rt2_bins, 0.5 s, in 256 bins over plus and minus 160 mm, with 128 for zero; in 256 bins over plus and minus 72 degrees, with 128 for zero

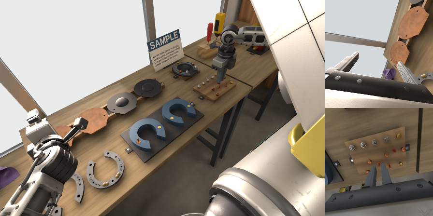R 480 -329 74, 0 0 -100, 12 -99 0, 15. L 515 372 199, 93 11 -34, -34 -4 -94, 110. Base. Camera 62 246 582, 60 -35 -72, -56 -83 -6

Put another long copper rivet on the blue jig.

0 127 128 113 128 128 128 221 128 128 128 128 128 128 0 128 128 128
